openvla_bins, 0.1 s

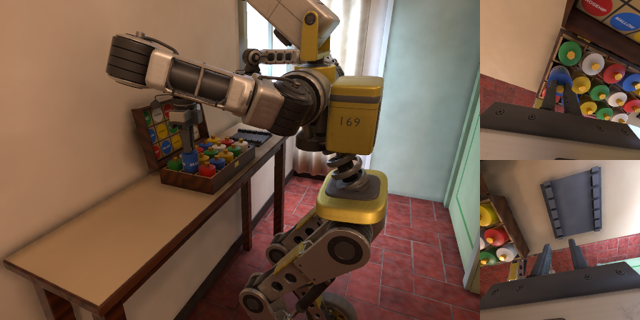R 53 -197 1228, 3 92 39, 44 -36 82, 34. L -154 -39 914, 3 92 39, 28 -38 88, 15. Base. Camera 436, -3 -92 -39

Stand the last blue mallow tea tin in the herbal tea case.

128 128 128 128 128 128 78 128 131 129 128 128 128 0 128 128 128
